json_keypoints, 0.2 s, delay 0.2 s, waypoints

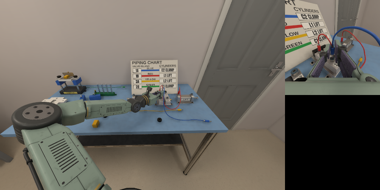R 754 -317 111, 41 -91 -9, -91 -41 0, 12. Base. Camera 241 -25 487, 79 -24 -57, -29 -96 0
{"arm": {"points": [704.3, -208.0, 121.2, 768.2, -310.3, 110.8, 739.5, -323.4, 110.7]}, "base": [0.0, 0.0, 0.000]}

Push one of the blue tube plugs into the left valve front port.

{"arm": {"points": [704.1, -208.8, 109.1, 762.7, -313.5, 98.7, 744.5, -321.8, 98.6]}, "base": [0.1, 0.1, 0.000]}
